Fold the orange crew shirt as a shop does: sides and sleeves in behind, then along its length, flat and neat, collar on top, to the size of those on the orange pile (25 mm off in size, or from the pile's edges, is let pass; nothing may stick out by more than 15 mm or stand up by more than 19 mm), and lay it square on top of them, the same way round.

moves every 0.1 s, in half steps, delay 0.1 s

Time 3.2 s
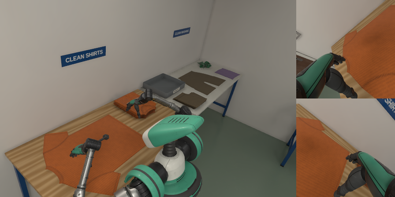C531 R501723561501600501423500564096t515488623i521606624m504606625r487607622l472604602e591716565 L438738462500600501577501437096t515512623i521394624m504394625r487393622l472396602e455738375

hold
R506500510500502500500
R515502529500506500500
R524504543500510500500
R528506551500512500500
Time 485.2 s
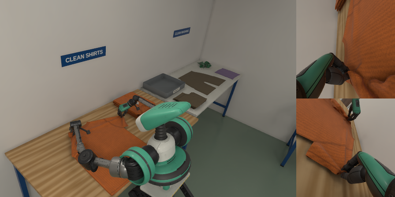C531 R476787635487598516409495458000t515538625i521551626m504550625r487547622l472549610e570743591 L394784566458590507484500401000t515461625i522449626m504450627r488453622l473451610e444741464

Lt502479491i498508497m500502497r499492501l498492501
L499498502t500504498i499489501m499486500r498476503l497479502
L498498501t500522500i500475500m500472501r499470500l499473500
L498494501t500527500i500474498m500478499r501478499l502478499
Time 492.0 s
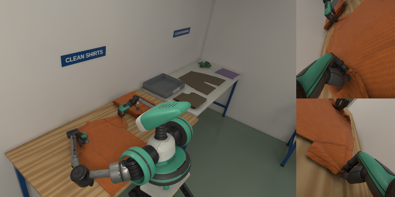C531 R476787635487598516409495458000t515538625i521551626m504550625r487547622l472549610e569743591 L414788542484598507461500408001t515465625i521447626m504451626r488452622l472451610e440746439

Lt500492498i500505498m501504498
Lt501480493i499511496m501507496
Lt503469486i498517493m501510494
Lt504466484i497519492m501511494
L500502500t504466484i499520491
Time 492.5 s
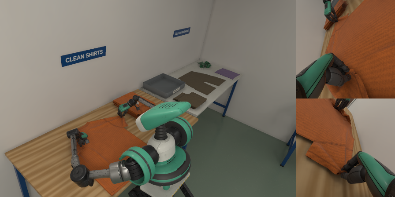C531 R476787635487598516409495458000t515538625i521551626m504550625r487547622l472549610e569743591 L414788542484598507461500408000t515463625i521448626m503452626r488453622l472451610e440746439

Li500520491
hold
hold
L501488504
L504476509500498500500
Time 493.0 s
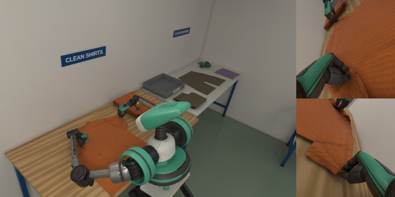C531 R476787635487598516409495458000t515538625i521551626m504550625r487547622l472549610e569743591 L414788542484598507461500408000t516463625i521448626m502453626r488453622l472451610e441746439

L507468514
L509468515500496500500
L510472517500496500500
L511478520500494500500
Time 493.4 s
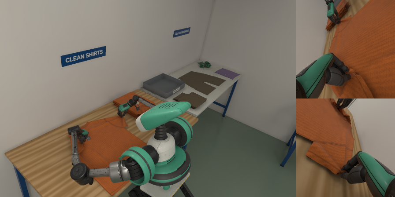C531 R476787635487598516409495458000t515538625i521551626m504550625r487547622l472549610e569743591 L415782544484599506463500407000t516463625i521448626m502453626r488453622l472451610e440745441

L514480524500492500500
L516480527500490500500
L521480532502488501500
L524482535501488502500
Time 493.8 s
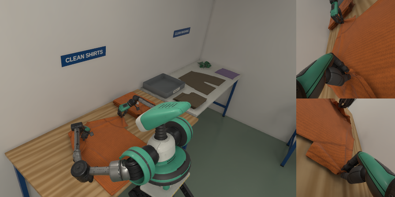C531 R476787635487598516409495458000t515538625i521551626m504550625r487547622l472549610e569743591 L418778549484599505468500405000t516463625i521448626m502453626r488453622l472451610e440743444

L525482538501484502500
L527486540499482502500
L528490542500482500500
L528492544501482502500
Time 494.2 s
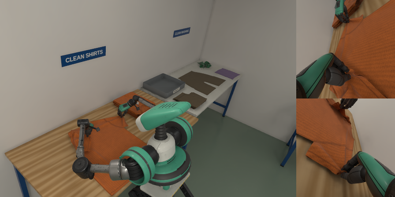C531 R476787635487598516409495458000t515538625i521551626m504550625r487547622l472549610e569743591 L423775557482598503479500402000t516463625i521448626m502453626r488453622l472451610e440742450

L526494542501482502500e504490532
L525500540501484502500
L523504537499486502500
L522508535500486500500
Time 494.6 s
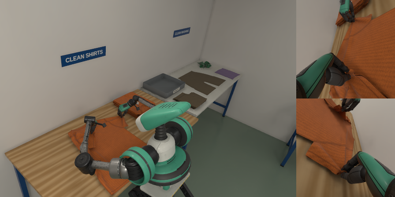C531 R476787635487598516409495458000t515538625i521551626m504550625r487547622l472549610e570743591 L428774565481598502491500400000t515463625i521448626m502453626r488453622l472451610e441741456

L520510534500486500500
L519512532501488502500
L519514530501488502500
L518514527499490502500
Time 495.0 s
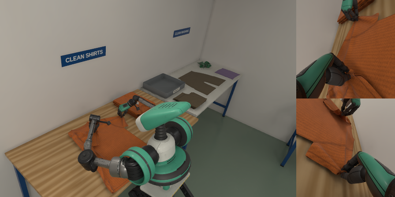C531 R476787635487598516409495458000t515538625i521551626m504550625r487547622l472549610e570743591 L432777572480598500500500400000t515463625i521448626m502453626r488453622l472451610e444741463

L514516524499490502500
L513514522499492502500
L511516520502492501500
L511514520502492501500
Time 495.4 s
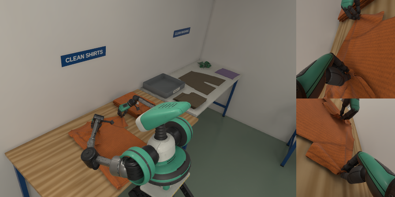C531 R476787635487598516409495458000t515538625i521551626m504550625r487547622l472549610e570743591 L435780577479598498507500400000t515463625i521448626m502453626r488453622l472451610e447742468

L509510513
hold
hold
hold
hold
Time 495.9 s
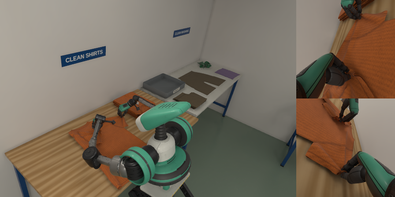C531 R476787635487598516409495458000t515538625i521551626m504550625r487547622l472549610e570743591 L437781579479598498510500400000t515463625i521448626m502453626r488453622l472451610e448743471

hold
L499502502500498500500
L500506506
L501510511500498500500
L501512513500498500500
L501514513500496500500
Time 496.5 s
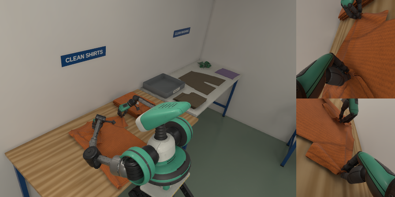C531 R476787635487598516409495458000t515538625i521551626m504550625r487547622l472549610e570743591 L437783580479598498511500401000t515463625i521448626m502453626r488453622l472451610e449743472

L501514513500496500500
L501512511
L500508508500498500500
L501504504
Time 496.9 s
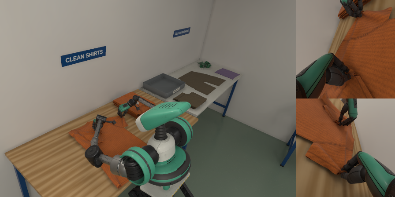C531 R476787635487598516409495458000t515538625i521551626m504550625r487547622l472549610e570743591 L437786583480598497513500401000t515463625i521448626m502453626r488453622l472451610e451744475

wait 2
L500500500
L499500502t502476489i499512495m502503497r499496500l499495501
L499498504t500498497i500494499m501487500r498484502l498483502
L501496504t499518500i500479500m500475502r499473501l499476501
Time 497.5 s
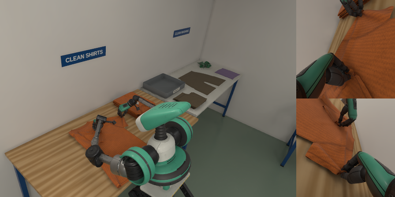C531 R476787635487598516409495458000t515538625i521551626m504550625r487547622l472549610e570743591 L437786584480598497513500401000t516462625i521448626m503453626r488453622l472450610e451744476

L501492504t499523500i500479500m501476500r500472501l501477499
L499490502t500523501i500483499m501486499r501484499l502487498
L499480502t500510500i500491499m501491499r501494498l502493498
L500472500t500502500l501496499
